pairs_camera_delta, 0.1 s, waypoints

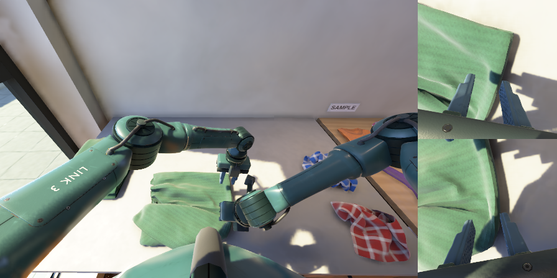R 72 249 521, -15 49 86, 99 13 10, 36. L 72 162 621, -14 78 62, 99 10 9, 36. Base. Head 0 41. Camera 1404, 0 -75 -66

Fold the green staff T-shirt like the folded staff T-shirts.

R: position x=-2 y=-7 z=-7 rotation rx=+0.4 ry=-0.3 rz=+0.0 | L: position x=-3 y=-12 z=-2 rotation rx=-0.3 ry=-0.8 rz=+0.3 | base forward=+0 left=+0 turn_left=+0.0 | head pan=+0.0 tilt=+0.7
